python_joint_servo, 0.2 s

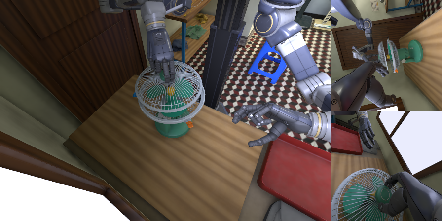R joints 32 102 -69 100 90 -75 27, 462 -11 325, 0 0 -100, 70 71 0, 47, tips 15 15 124, 23 77 126, 6 77 126, -10 43 56, -22 42 51. L joints 66 60 -48 75 121 -96 -131, 509 287 274, 69 -55 -46, 55 82 -15, 60, tips 15 -9 124, 24 -84 126, 7 -84 126, -10 -40 66, -21 -39 60. Torso joints 568. Base. Camera 788 240 686, -44 -38 -82, -56 82 -8
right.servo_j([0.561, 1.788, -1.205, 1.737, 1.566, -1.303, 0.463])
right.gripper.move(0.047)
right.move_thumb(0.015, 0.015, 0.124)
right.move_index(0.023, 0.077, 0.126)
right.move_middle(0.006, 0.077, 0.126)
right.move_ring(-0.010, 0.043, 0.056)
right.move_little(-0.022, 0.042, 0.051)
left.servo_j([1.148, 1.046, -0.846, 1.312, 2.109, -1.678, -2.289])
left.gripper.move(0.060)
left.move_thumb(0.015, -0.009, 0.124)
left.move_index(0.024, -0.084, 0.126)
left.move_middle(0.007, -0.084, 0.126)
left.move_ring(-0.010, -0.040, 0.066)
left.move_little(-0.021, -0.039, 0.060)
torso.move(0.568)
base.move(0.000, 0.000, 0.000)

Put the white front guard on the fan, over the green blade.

right.servo_j([0.532, 1.762, -1.258, 1.749, 1.514, -1.261, 0.496])
right.gripper.move(0.032)
right.move_thumb(0.017, 0.040, 0.119)
right.move_index(0.022, 0.063, 0.123)
right.move_middle(0.006, 0.065, 0.122)
right.move_little(-0.021, 0.041, 0.051)
left.servo_j([1.149, 1.045, -0.846, 1.313, 2.109, -1.678, -2.290])
